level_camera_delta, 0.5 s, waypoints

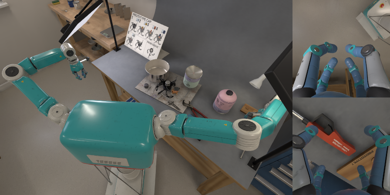R 595 813 417, 0 100 2, 70 -1 72, 106, tips 0 -60 123, 60 0 123, 0 60 123, -60 0 123. L -489 742 777, 0 100 0, 99 0 -10, 25, tips 0 19 123, 19 0 123, 0 -19 123, -19 0 123. Base. Camera 1737, -4 79 61, 100 5 0

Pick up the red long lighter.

R499550498501499499501t500500500i500500500m500500500r500500500 L500500500500500500501t500500500i500500500m500500500r500500500
